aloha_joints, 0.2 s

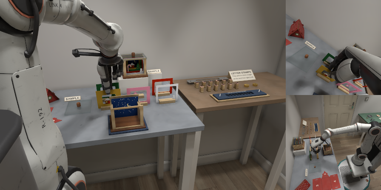R joints 20 -4 115 15 38 -48, 594 -113 103, 5 0 -100, 100 2 5, 0, tips 21 53 177, 34 75 179, 9 74 178, -14 57 94, -31 56 85. Torso joints 325. Base. Camera -224 -147 450, 89 -14 -43, -16 -99 -2
[0.343, -0.067, 2.014, 0.268, 0.665, -0.832, 0.00, 0.021, 0.053, 0.177, 0.034, 0.075, 0.179, 0.009, 0.074, 0.178, -0.014, 0.057, 0.094, -0.031, 0.056, 0.085, 0.325, 0.000, 0.000, 0.000]

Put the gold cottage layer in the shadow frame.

[0.344, -0.084, 1.983, 0.225, 0.717, -0.813, 0.00, 0.022, 0.062, 0.174, 0.033, 0.073, 0.177, 0.009, 0.069, 0.176, -0.014, 0.058, 0.090, -0.030, 0.056, 0.081, 0.325, 0.000, 0.000, 0.000]
